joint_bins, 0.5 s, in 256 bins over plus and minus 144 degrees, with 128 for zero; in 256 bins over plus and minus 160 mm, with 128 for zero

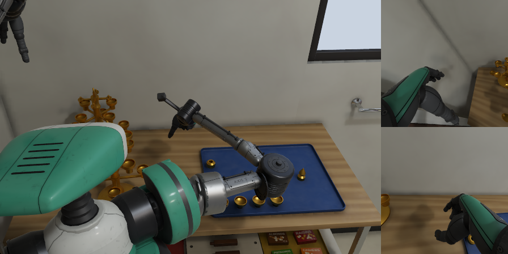R joints 125 107 -104 125 58 -68 85, 474 -461 162, 36 25 -90, 59 -81 1, 33, tips 15 14 124, 15 80 126, 6 44 74, -10 40 66, -21 39 60. L joints 156 -3 -81 41 83 -113 54, 478 -4 587, 11 3 -99, -95 -28 -12, 96, tips 15 12 123, 21 -106 124, 4 -106 125, -13 -107 122, -28 -104 102. Torso joints 187. Base. Camera -484 89 967, 68 -44 -58, -54 -84 1

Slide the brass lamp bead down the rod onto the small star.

125 143 127 124 135 140 105 89 128 128 128 128 128 128 128 128 128 128 128 128 128 128 128 128 128 128 128 128 128 128 255 128 128 128 128 128 128 128 128 128 128 128 128 128 128 128 127 128 128 128
